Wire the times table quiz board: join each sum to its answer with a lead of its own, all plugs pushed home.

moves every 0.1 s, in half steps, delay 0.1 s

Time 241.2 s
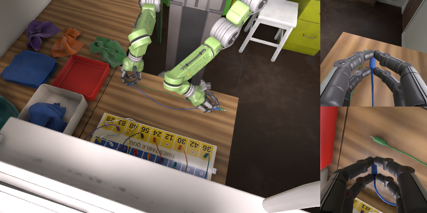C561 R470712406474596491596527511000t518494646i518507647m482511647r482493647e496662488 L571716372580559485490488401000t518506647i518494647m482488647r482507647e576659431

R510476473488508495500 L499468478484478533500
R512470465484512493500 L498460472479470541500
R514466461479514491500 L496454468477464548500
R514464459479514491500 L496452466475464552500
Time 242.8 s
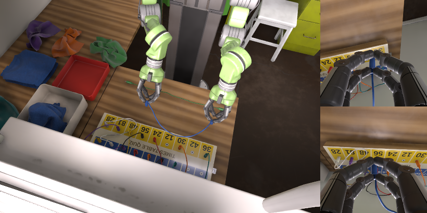C561 R496689365483588456596505472000t518494646i518507647m482511647r482493647e496664462 L561689344490593465586491450000t518506647i518494647m482488647r482506647e585666431

R578504401492502496500 L481494447491488517500
R556518406494502496500 L481502447493492510500
R539532413 L481508449494496506500
R522548433 L484512461496498504500
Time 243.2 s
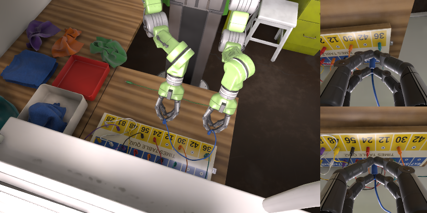C561 R513690344483586452595502469000t518494646i518507647m482511647r482493647e503661444 L557688332483589459591499459000t518506647i518494647m482488647r482506647e584667425

R511554453 L488514473498498502500
R503558478 L493516486
R498554492 L496516494
R494542500498500498500 L498510500
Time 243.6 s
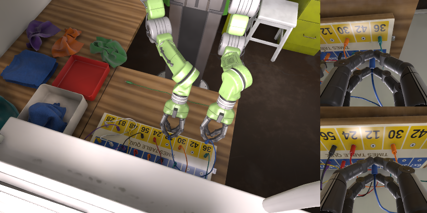C561 R517701333483586452595501469000t518494646i518507647m482511647r482493647e505660436 L555691325482589457592500460000t518506647i518494647m482488647r482506647e583666421

R494526500 L498506500
R496512502
R498504502
L500500502
